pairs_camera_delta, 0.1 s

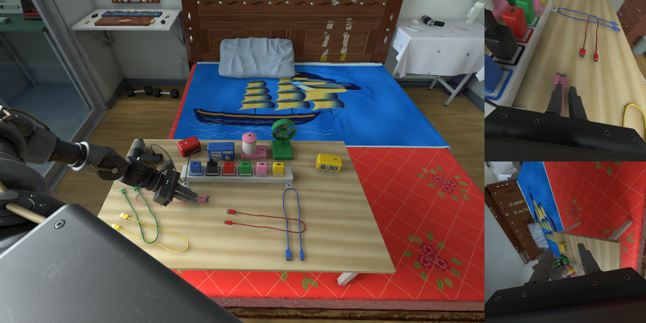R 551 154 469, -4 -16 99, -6 98 16, 47. L -168 125 796, 78 45 44, -6 74 -67, 13. Base. Head 31 48. Camera 1459, 0 -67 -74

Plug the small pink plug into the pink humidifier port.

R: position x=+0 y=+0 z=+0 | L: position x=+3 y=+5 z=+5 rotation rx=+0.1 ry=+0.0 rz=+0.0 | base forward=+0 left=+0 turn_left=+0.0 | head pan=-0.1 tilt=+0.0
